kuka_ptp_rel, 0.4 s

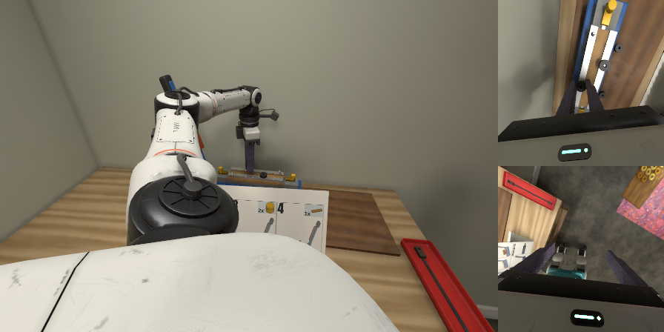R joints 126 14 -84 68 -61 116 -118, 435 -72 460, 0 0 -100, 0 -100 0, 128. L joints 73 99 -82 54 98 -84 134, 215 779 122, 0 0 -100, 0 -100 0, 23. Torso joints 394. Base. Head 80 32. Camera 86 88 564, 15 83 -53, 98 -18 0

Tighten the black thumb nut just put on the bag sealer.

R: PTP_REL {A1 0.00, A2 -0.05, A3 -0.01, A4 -0.03, A5 0.00, A6 0.00, A7 0.02}
L: PTP_REL {A1 3.72, A2 -0.21, A3 -2.51, A4 -0.48, A5 -0.97, A6 -0.64, A7 -41.45}
L: GRIP(12.7)
